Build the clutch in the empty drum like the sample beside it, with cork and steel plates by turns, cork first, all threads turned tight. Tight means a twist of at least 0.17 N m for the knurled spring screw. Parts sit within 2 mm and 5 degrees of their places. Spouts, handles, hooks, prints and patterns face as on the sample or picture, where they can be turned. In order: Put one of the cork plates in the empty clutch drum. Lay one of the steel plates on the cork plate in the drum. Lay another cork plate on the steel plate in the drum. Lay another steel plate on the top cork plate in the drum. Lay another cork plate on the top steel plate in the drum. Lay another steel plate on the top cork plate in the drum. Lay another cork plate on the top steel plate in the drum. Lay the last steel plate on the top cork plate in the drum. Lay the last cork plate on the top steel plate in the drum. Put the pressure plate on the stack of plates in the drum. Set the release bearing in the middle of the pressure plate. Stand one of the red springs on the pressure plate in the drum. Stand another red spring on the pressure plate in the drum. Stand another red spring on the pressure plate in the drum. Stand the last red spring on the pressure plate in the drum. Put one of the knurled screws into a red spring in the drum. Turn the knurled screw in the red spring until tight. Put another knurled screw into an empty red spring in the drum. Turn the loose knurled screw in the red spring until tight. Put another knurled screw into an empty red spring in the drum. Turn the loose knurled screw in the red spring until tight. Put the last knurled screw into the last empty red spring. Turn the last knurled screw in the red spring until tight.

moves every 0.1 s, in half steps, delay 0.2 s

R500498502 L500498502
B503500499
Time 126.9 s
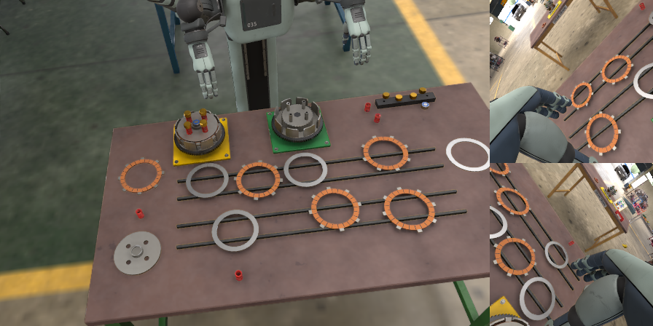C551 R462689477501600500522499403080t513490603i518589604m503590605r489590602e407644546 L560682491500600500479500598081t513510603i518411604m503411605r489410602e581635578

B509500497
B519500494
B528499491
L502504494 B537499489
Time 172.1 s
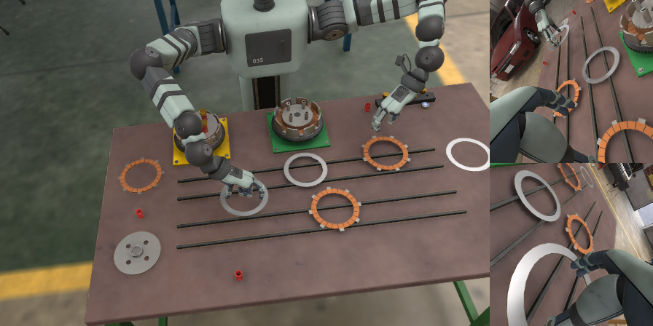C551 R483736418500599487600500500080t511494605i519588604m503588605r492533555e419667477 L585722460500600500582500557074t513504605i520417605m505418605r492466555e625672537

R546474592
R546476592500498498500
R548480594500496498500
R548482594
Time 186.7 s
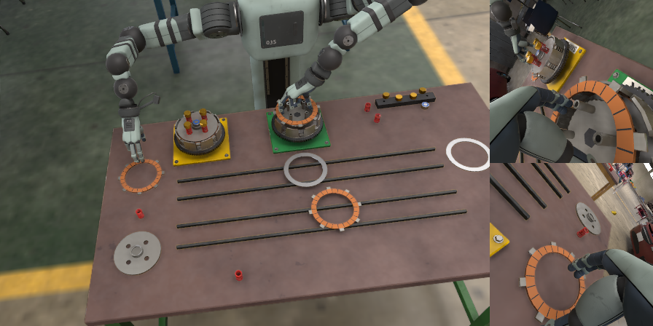C551 R397745468500600500500500400074t513495604i520583606m505583605r492534555e388703557 L523738495500599490600501509080t510506604i518414604m504413605r492466555e607656521

L502510504498500500500
hold
hold
hold
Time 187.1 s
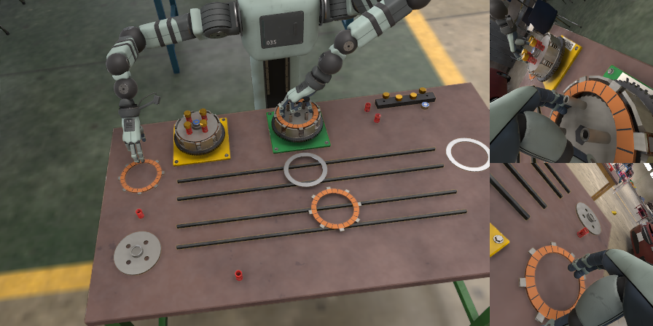C551 R397745468500600500500500400074t513495604i520583606m505583605r492534555e388703557 L523741495500599489600501509080t510506604i518414604m503413605r492466555e607658520

Lt502499500i502505501m502501500
Lt502497500m502505500
hold
Lt501498500m501505500
L502500502m500503500
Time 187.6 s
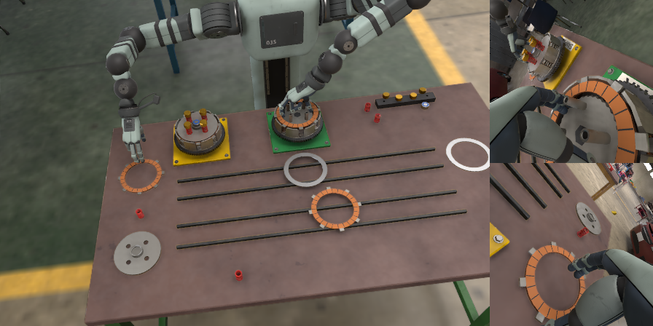C551 R397745468500600500500500400074t513495604i520583606m505583605r492534555e388703557 L523741495500599489600501509078t511506604i520417605m505414605r492466555e607659520

hold
Lt501503499i500502500
Lt501493502i500507501m500506500r500500499
Lt501482503i499511502m500510500r500500497
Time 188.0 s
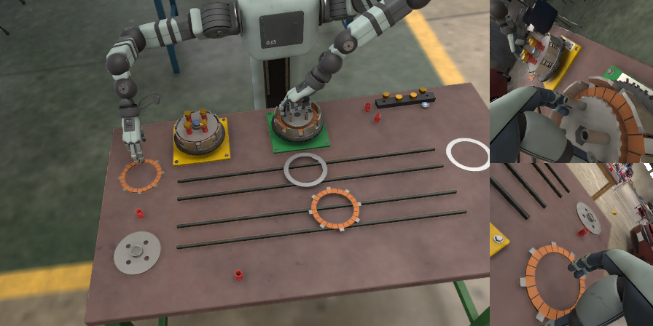C551 R397745468500600500500500400074t513495604i520583606m505583605r492534555e388703557 L523741495500599489600501509073t512504605i520417605m505418605r492466555e607658520

Lt501480502i499512501m500510500
Lt501486501i500508501m500505500r500500498
Lt501495499i500503500m500499500r500500498
Lt501502499i500499500m500496500r500500498
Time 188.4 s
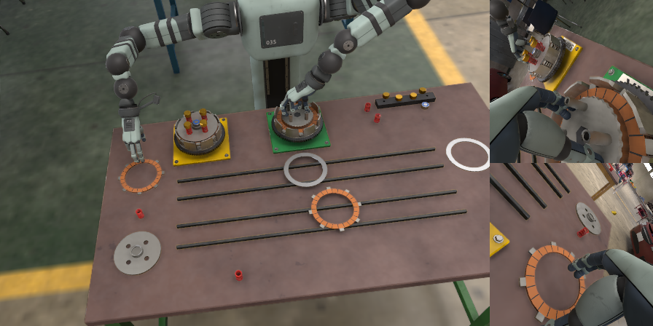C551 R397745468500600500500500400074t513495604i520583606m505583605r492534555e388703557 L523741495500599489600501509051t512490607i519426606m505428605r492466552e607658520

Lt501505499i500496500m500495500r500500498
Ri499501500m500495499 Lr500500498
Rt500498500i497503499m499477494 Lr500500498
Rt500495500i495505499m499459476 Lr500499498
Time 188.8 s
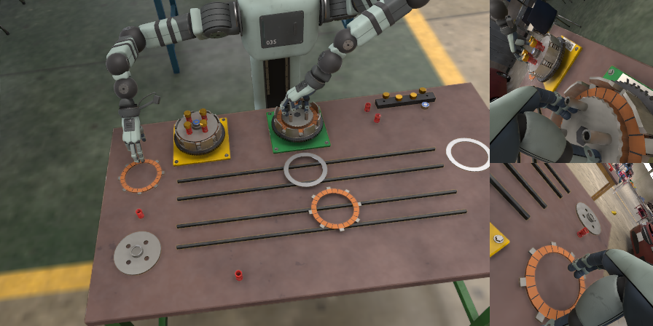C551 R397745468500600500500500400074t513495604i520583606m505583605r492534555e388703557 L523740495500599489600501509053t512491606i519426606m505425605r492466550e606658520

Rt500495499i494505498m500463463
Rt500496499i496503499m501480467
Rm501494484 Lr499499499
Rm500498494
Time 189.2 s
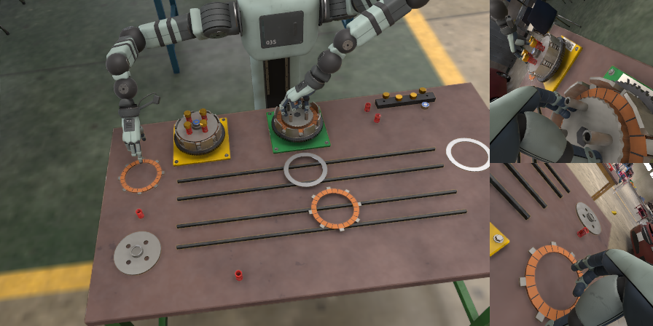C551 R397745468500600500500500400061t513492604i515588604m504542582r492534555e388703557 L523740495500599489600501509056t512492606i519424606m505424605r492465548e606658520

Rm500500496
R502502502500502500500t500506501i500498500m500500497 L504500502
R502518502500512500500t500509500i500495502 L504480502t500504499i500499499m500498500r500500502
R502536502500520500500t500511495i500493501 L506458500t500508499i500496499m500496500r501501504
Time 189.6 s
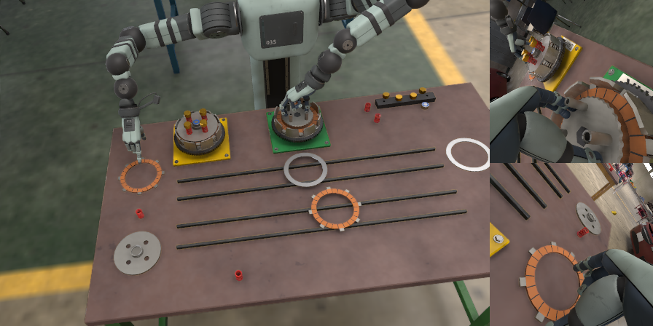C551 R397745468500600500500500400060t513490603i513589604m505536564r492534555e388703557 L523740495500599489600501509057t513493606i519423606m505424605r491464547e606658520

R502544504500522502500t500511490i500491496 L522446493500492502500t500509499i501494499m500494500r501501504
R502540504500520502500t500511488i500490491 L547448482500484502500t500507499r500501505
R504520502498512500500t501510491i500491487 L573466471502476502500r500501505
Rt501510495i500491490 L594484462502468502500i500499500
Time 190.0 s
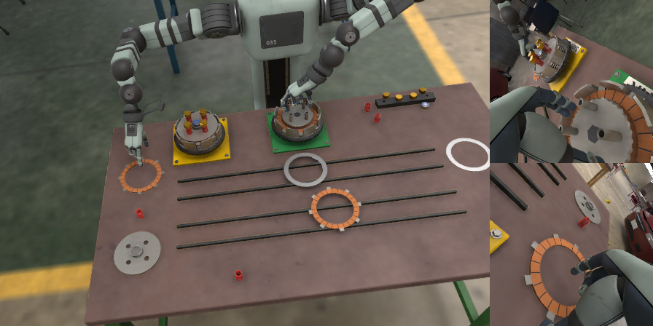C551 R397752468500600500488500401042t513503599i513580605m505537562r492534555e388704557 L525733495500599489599501511068t513500605i520420605m505420605r492465551e609655524

R502498502t501510498i501491495 L602494460502466502500t500501500e558528549
Rt500505500i501490499 L602498460502466500500
Rt500502500i501495500 L600502460502466500500
Ri501495500 L600504460502466502500
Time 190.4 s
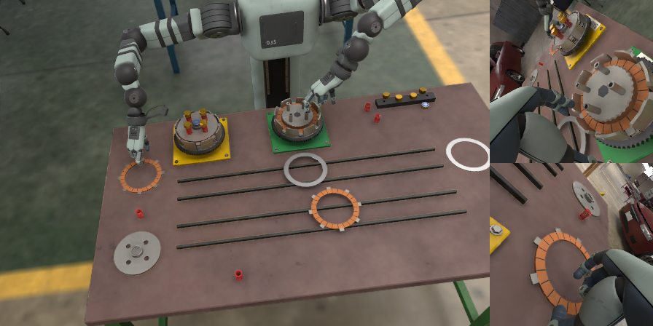C551 R397755468500600500483500401023t514516591i513567591m505536562r492534555e388705558 L544729487501600491595502533074t512504605i520417605m505417605r492466555e621657536

Ri500497500 L600506460502466502500
Rt500501500i500497500 L600506460502466500500
Ri500499500 L600506460500466500500
Rt500503499i500496499m500500499 L600508460500466500500
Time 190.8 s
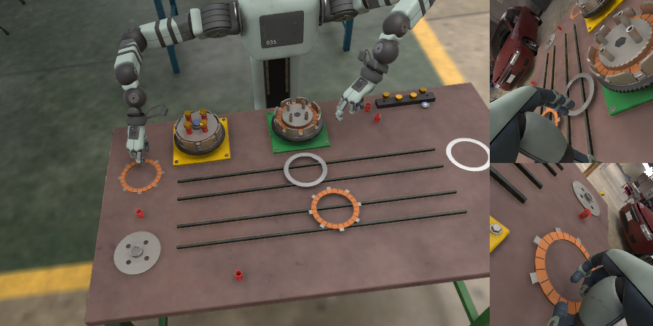C551 R397755468500600500483500401017t514518591i514559592m505536562r492534555e388705558 L568730476501600493581503558075t512504605i520417605m505417605r492466556e631664546

Rt500501500i500499500m501500500 L600510460502466502500e514524511
Rt500502500i500498500m501500500 L598510460502466502500
Rt500501500i500502500m500500501 L600512460502466500500
L600514462502466500500
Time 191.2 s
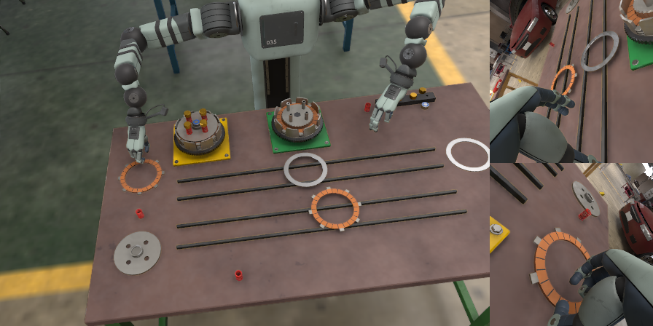C551 R397755468500600500483500401014t514520590i514557591m505536562r492534555e388705558 L587731468502600495566503575075t512504605i520417605m505417605r492466556e633668549

L598516462500466500500
L590514464500468500500
L557508478500480500500
L520502493
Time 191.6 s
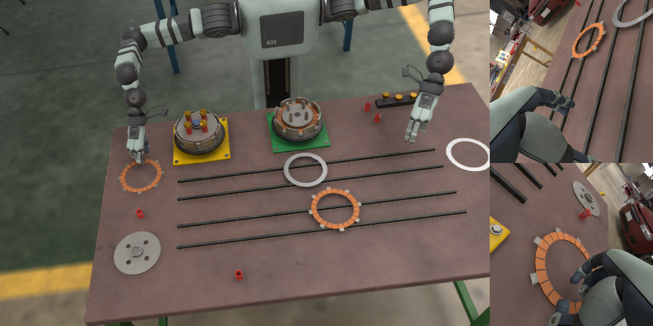C551 R397755468500600500483500401013t514521590i514558591m505536563r492534555e388705558 L609735460502600497544502590075t512504605i520417605m505417605r492466556e634671549

hold
hold
hold
hold
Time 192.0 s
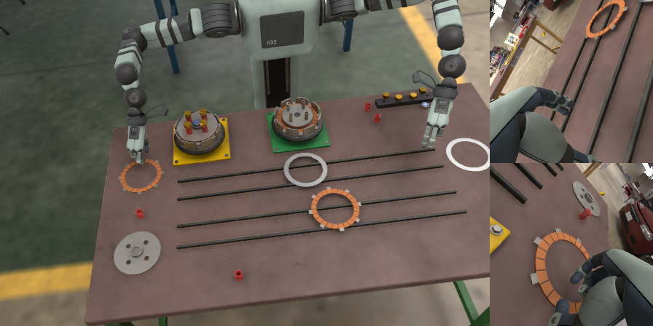C551 R397755468500600500483500401014t514521590i514558591m505536563r492534555e388705558 L617736456502600497536502593075t512504605i520417605m505417605r492466556e634671547

R500500502
hold
R500500502
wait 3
Lt500501500i499499500m500505500
Lt500503500i496497500m499523494
Lt500505499i494495499m499541476
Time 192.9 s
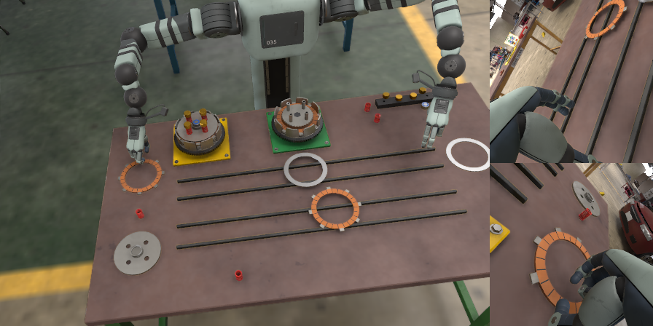C551 R397755468500600500483500401014t514521590i514558591m505536563r492534555e388705558 L616736456502600497536502593075t512504605i520417605m505417605r492466556e634671547

Lt500505499i494496499m500537462
Lm501520467
Lm501506485
Lm500502494
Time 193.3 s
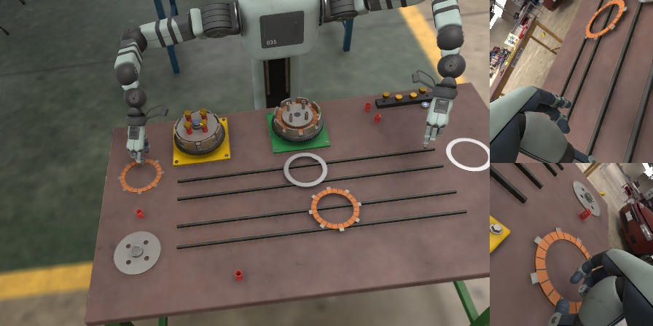C551 R397755468500600500483500401014t514521590i514558591m505536563r492534555e388705558 L616736456502600497536502593062t512509604i514412604m504458582r492466556e634671547

Lm500500496
hold
hold
hold
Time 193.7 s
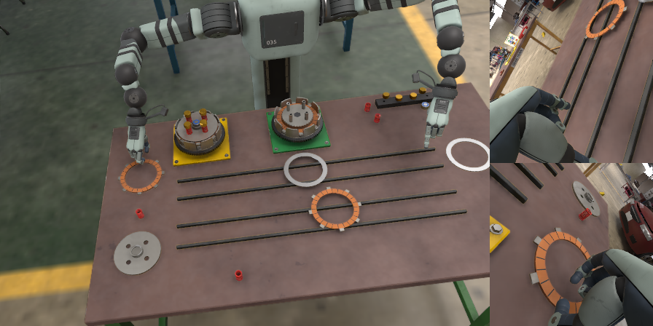C551 R397755468500600500483500401014t514521590i514558591m505536563r492534555e388705558 L616736456502600497536502593060t512510603i513413604m505464564r492466556e634671547

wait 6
L520498495500494500500t500495501i500502500
L543496484500486502500t500492500i500505501
L561502477502478502500t500490496i500507497
L575510471502474500500t500489490i500507492
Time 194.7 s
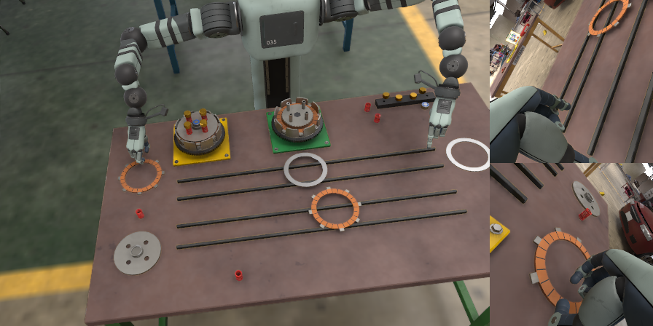C551 R397755468500600500483500401014t514521590i514558591m505536563r492534555e388705558 L619736455502600497534502594056t513507604i513416605m505463562r492466556e634671547

L586518466502472500500t500489488i500508489
L592524464500468502500t500489490i500507488
L590534464500468502500t500490495i500508493
L583542468500472500500t501490498i501509496
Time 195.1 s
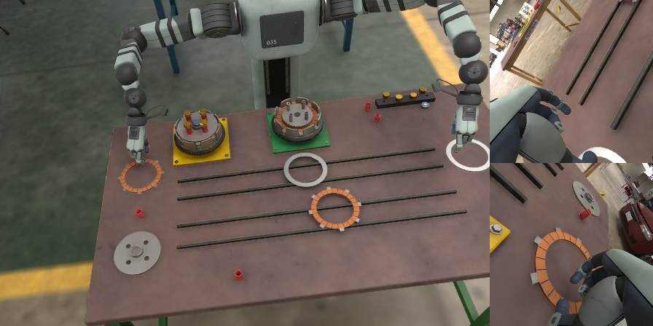C551 R397755468500600500483500401014t514521590i514558591m505536563r492534555e388705558 L636739448501600499514501599035t513493594i513427597m505463562r492466556e631672541

L567548475500478500500t501495499i501510499
L551552482500482500500t501498500i501505500
L530548489i500504500
L512540497500496498500
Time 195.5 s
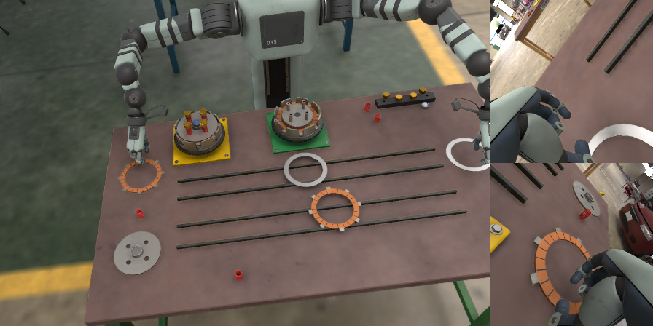C551 R397755468500600500483500401014t514521590i514558591m505536563r492534555e388705558 L652749441500600500495500600019t514483590i514439591m505463562r492466556e627679530

L502522502t500498500i500502500
L500506502t500499500
Lt500496499i501504499m500500499r500500499
Lt500499500i500501500m500501500r499500500
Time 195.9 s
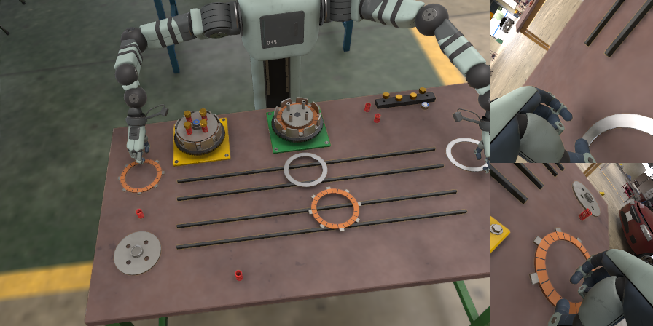C551 R397755468500600500483500401014t514521590i514558591m505536563r492534555e388705558 L655756440500600500491500600017t514482591i514441591m505463562r492466556e625685526

Lt500499500i500501500r500499500
Li500498500m500500501r500500501
Li500499500
L498496504
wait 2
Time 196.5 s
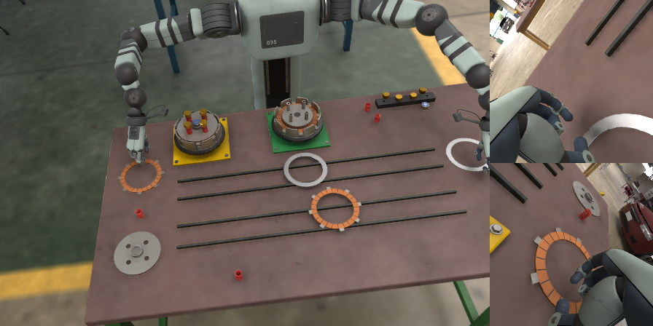C551 R397755468500600500483500401014t514521590i514558591m505536563r492534555e388705558 L655756440501600500491500600014t514480591i514442591m505464562r492466556e625685525

hold
L500500502
L500504502
L500508502
L498510502
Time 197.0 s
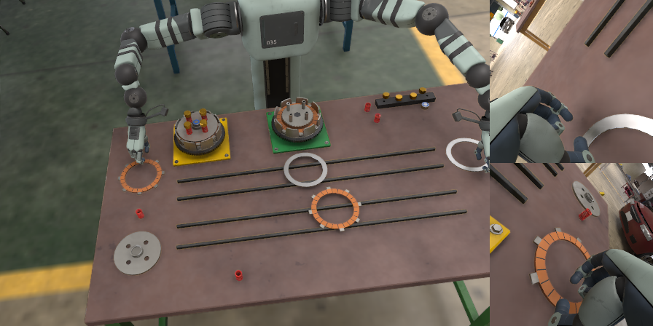C551 R397755468500600500483500401014t514521590i514558591m505536563r492534555e388705558 L655756440501600500491500600014t514480590i514442591m505463563r492466556e625685526

L498508502
L498508502
L500510504
L500510504
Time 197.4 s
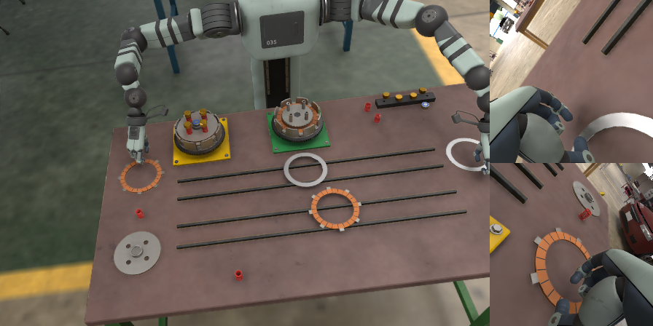C551 R397755468500600500483500401014t514521590i514558591m505536563r492534555e388705558 L655758440500600500491500600014t514480590i514442591m505463563r492466556e625686525

L500510504
L500508502
L500508502
L500510502
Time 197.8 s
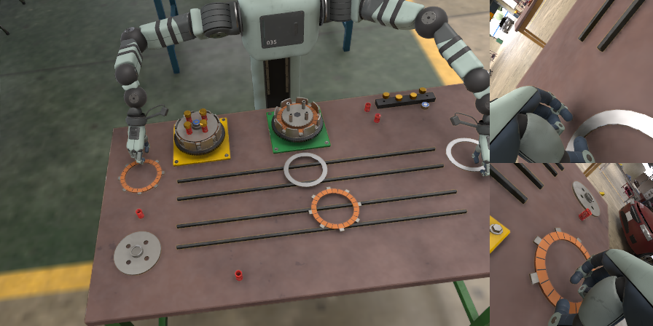C551 R397755468500600500483500401014t514521590i514558591m505536563r492534555e388705558 L655760440500600500491500600014t514480590i514442591m505463563r492466556e625688525

L500510502
L500508502
L500508502
L500512502
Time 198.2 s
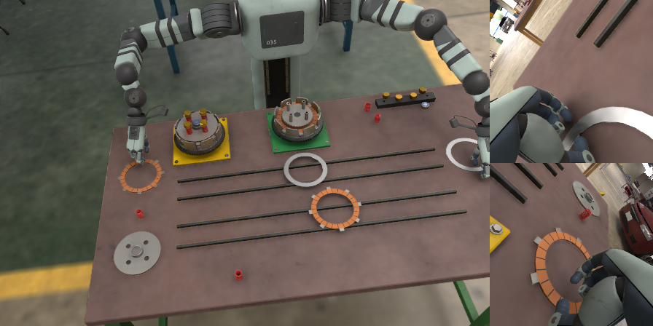C551 R397755468500600500483500401014t514521590i514558591m505536563r492534555e388705558 L655763440500600500491500600014t514480590i514442591m505463563r492466556e625689525

L500516504
L500500502500500500500i499499502
Lt500500501
Li499499502
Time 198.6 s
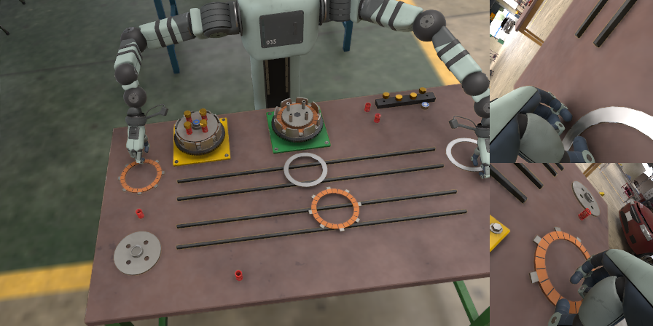C551 R397755468500600499483500401014t514521590i514558591m505536563r492534555e388705558 L655763440501600499491501600014t514479590i515443590m505463563r492466556e625690524

Li499498501
hold
Li499498501
Lt501498500i500501501
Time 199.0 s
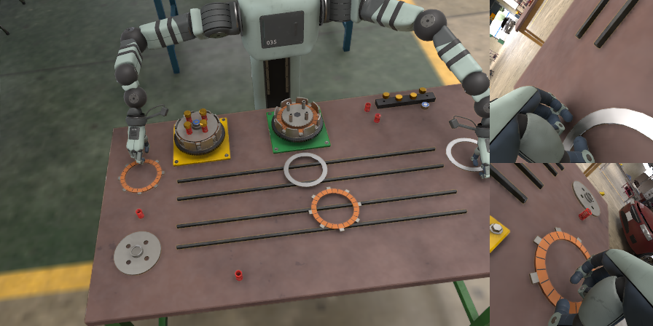C551 R397755468500600500483500401014t514521590i514558591m505536563r492534555e388705558 L655763440501600499491501600014t514479591i514443591m505463563r492466556e625689525

L500504504t501495500i501504501
Li501505500
L500506506502500502500t500496500i500505500
Li500505501
L500506504i500504501
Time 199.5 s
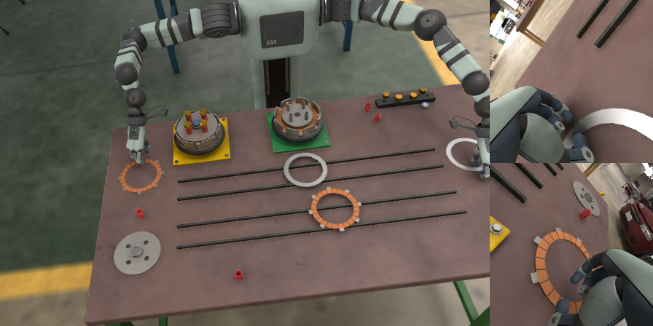C551 R397755468500600500483500401014t514521590i514558591m505536563r492534555e388705558 L655763440500600499491501600008t515475591i515447591m505463563r492466556e625690525

L502508504t500498500i501504501
Lt500497500i500505501
L500508504t500502500i500501500
L500510504t500498498i500503498m500500499r500500499
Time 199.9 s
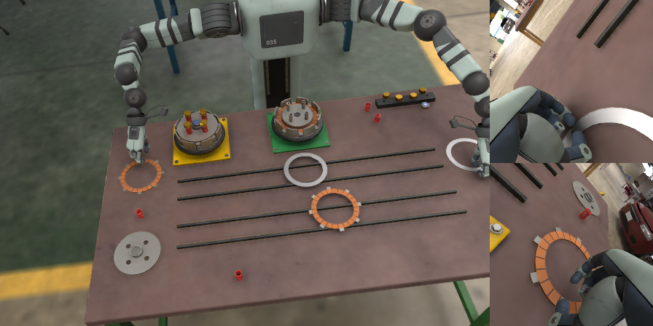C551 R397755468500600500483500401014t514521590i514558591m505536563r492534555e388705558 L655763440500600499491501600003t515473591i515452592m505463563r492466556e625690525

Lt501494496i501506496m500500497r500500497
Lt501491496i501508496
Lm500500497r500500497
Lt501490496m500500497
Lr500500498
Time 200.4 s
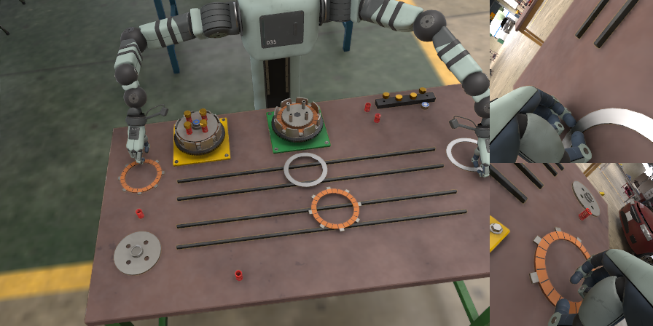C551 R397755468500600500483500401014t514521590i514558591m505536563r492534555e388705558 L655763440500600499491501600004t515474590i515452591m505463560r492466554e625690524

Lm500500497r500500498
hold
L502500502500500500500m500500498r500500498
L502496506496500500500m500500498r500499498
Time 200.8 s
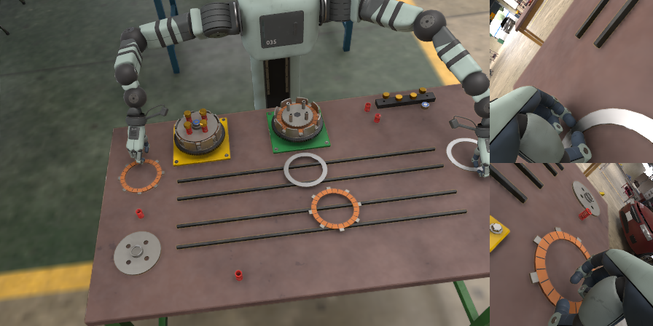C551 R397755468500600500483500401014t514521590i514558591m505536563r492534555e388705558 L655763440500600499491501600004t514474590i515452591m505463556r492466551e625690524

L502492508492500498500
L502484510486500497500
L500476508482500499500m500499499r500499498
L498472506480500499500
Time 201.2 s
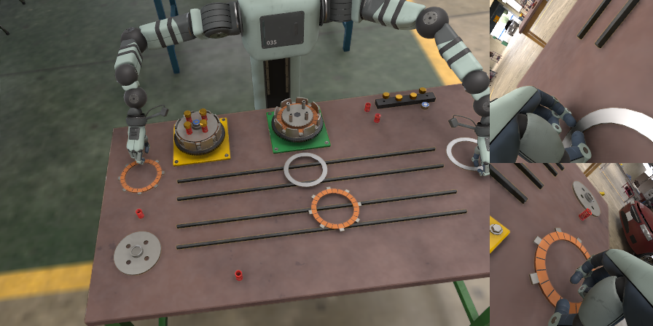C551 R397755468500600500483500401014t514521590i514558591m505536563r492534555e388705558 L655762440501600496491505600003t515473590i515452591m505463554r492465549e627689527

L496474506480500499500
L487484515486502499500
L477492527
L464496535498500500500
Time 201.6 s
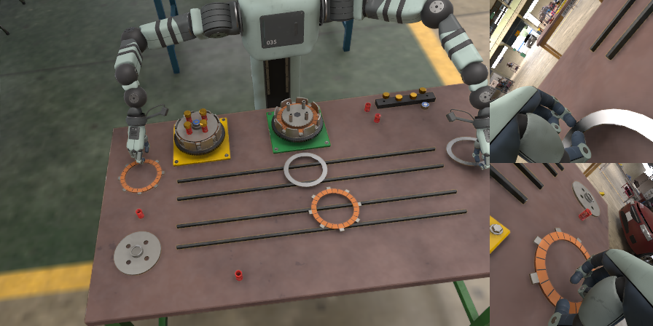C551 R397755468500600500483500401014t514521590i514558591m505536563r492534555e388705558 L655757441502598481491519598004t514473590i515452591m505462553r492464547e632687536

L454496538
L443496530498500500500
L431496513
L426500499
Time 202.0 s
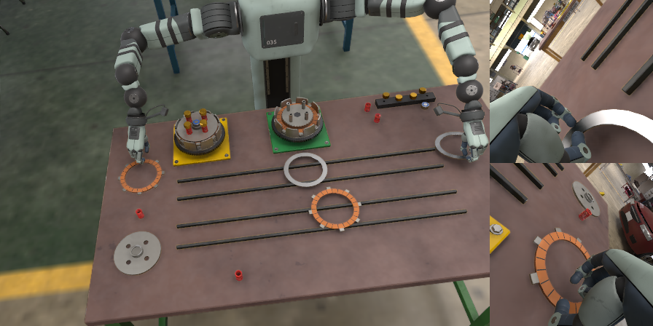C551 R397755468500600500483500401014t514521590i514558591m505536563r492534555e388705558 L646756448502598480491521597004t514473590i515452591m505462553r492464547e636685545

L426498491
L428498491
L428498491e489494476
L432500491e489498476
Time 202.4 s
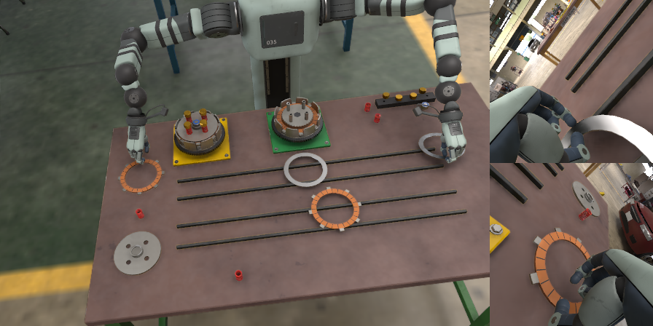C551 R397755468500600500483500401014t514521590i514558591m505536563r492534555e388705558 L630756448502598479492521597004t513473590i515452592m505462553r492464547e636683546

L438500491
L450498494
L464500496
L482508497512500501500
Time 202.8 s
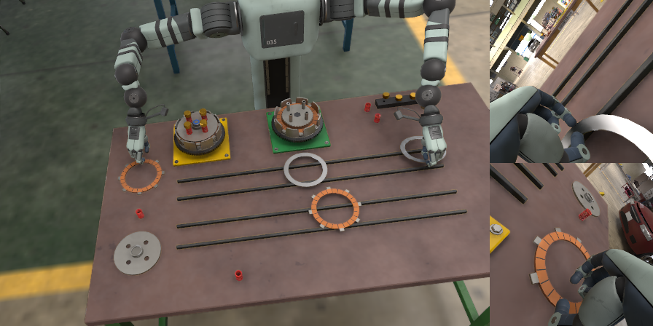C551 R397755468500600500483500401014t514521590i514558591m505536563r492534555e388705558 L616756445502598479492521597004t513473590i515452592m505462553r492464547e634682541

L496514498524500503500
L500516496528500503500
L502516498526500501500
L502510500516500501500
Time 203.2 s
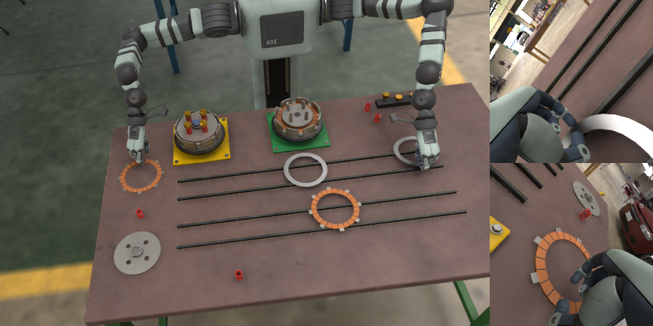C551 R397755468500600500483500401014t514521590i514558591m505536563r492534555e388705558 L613758445501600490492510599004t513473590i515452592m505462553r492464547e630680535

hold
hold
L502502502
Lt502493497i501507496r500499500
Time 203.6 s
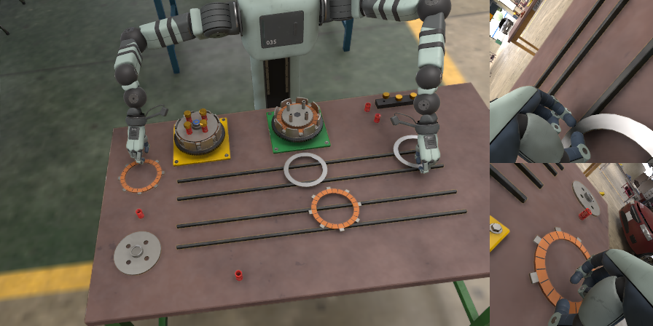C551 R397755468500600500483500401014t514521590i514558591m505536563r492534555e388705558 L613760444500600500492500600004t514473590i515452591m505462553r492464547e626678529

Lt501498499i501502499r500499500
Lt500501500i500499500r500501500
Lr500501500
Lt500501500
Lt500502500i500498500
Lt499504500i499495501
Lt499507501i498489501m500501503r500501502
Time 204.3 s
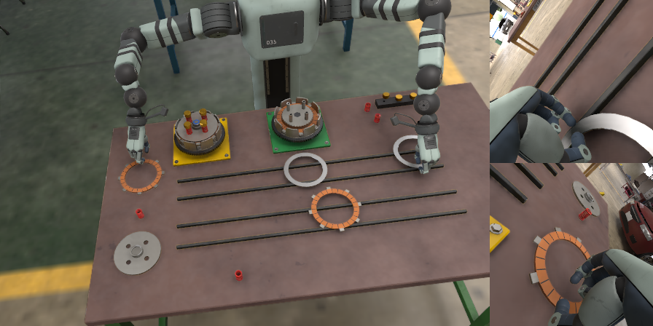C551 R397755468500600500483500401014t514521590i514558591m505536563r492534555e388705558 L612760444500600500492500600005t514474590i516452591m505462553r492465547e626678529

Lt500504500i498488501m500500505r500501504
Lt501501500i499494500m500500505r500501506
Li500499500m500500505
Li500502500m500501504r500500504
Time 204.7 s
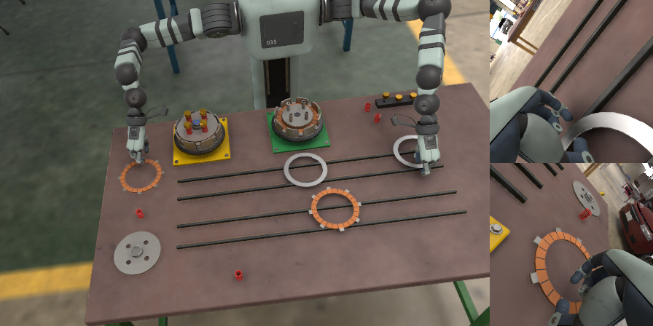C551 R397755468500600500483500401014t514521590i514558591m505536563r492534555e388705558 L613760444500600500492500600016t513480590i514441592m505463557r492466550e626678529

Lr500500503
hold
Lm500500501
L500494502t500502500i500498500
L500476502
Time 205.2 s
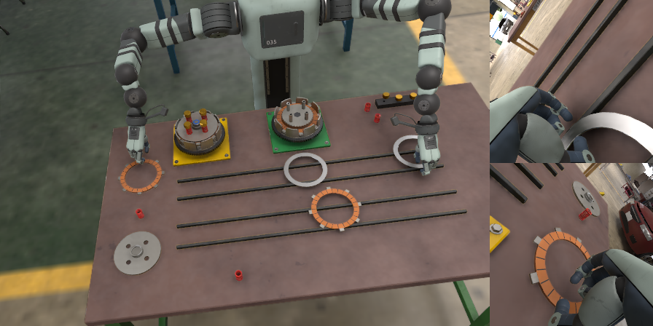C551 R397755468500600500483500401014t514521590i514558591m505536563r492534555e388705558 L613760444500600500492500600014t514479590i514442592m505464562r492466555e626678529

L500458504500502500500
L500462510500516498500
L501474518498530496500
L501486520498534498500
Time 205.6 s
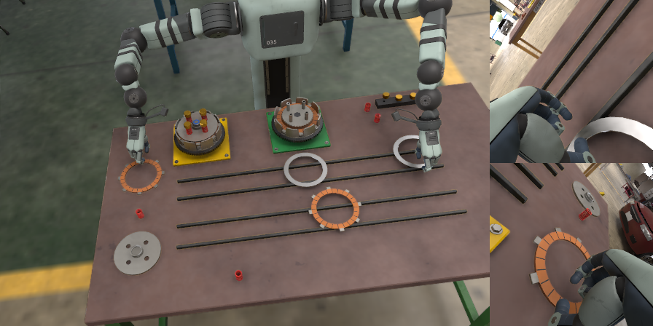C551 R397755468500600500483500401014t514521590i514558591m505536563r492534555e388705558 L612754445501600500494500600017t514481590i514440592m505464562r492466555e627676530

L501492520498536498500
L501494520498536496500
L501494518498534496500
L499496512500520498500
